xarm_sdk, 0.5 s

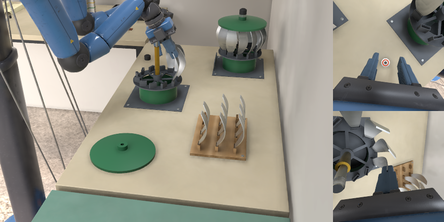R 486 67 196, 46 -6 -88, 87 -12 47, 1. L 461 325 102, 25 -44 -86, -87 -50 1, 46. Base. Camera 424 -1307 750, 2 87 -50, 100 -3 -1
right.set_servo_cartesian([485.9, 66.6, 196.3, 152.0, -0.1, 82.2])
right.set_gripper_position(12)
left.set_servo_cartesian([461.0, 325.0, 102.4, 179.6, -30.2, -60.0])
left.set_gripper_position(414)
base.move(0.0, 0.0, 0.0)

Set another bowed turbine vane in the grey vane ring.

right.set_servo_cartesian([496.4, 81.5, 195.7, 151.7, 0.1, 95.0])
right.set_gripper_position(3)
left.set_servo_cartesian([460.9, 324.9, 102.5, 179.7, -30.2, -60.1])
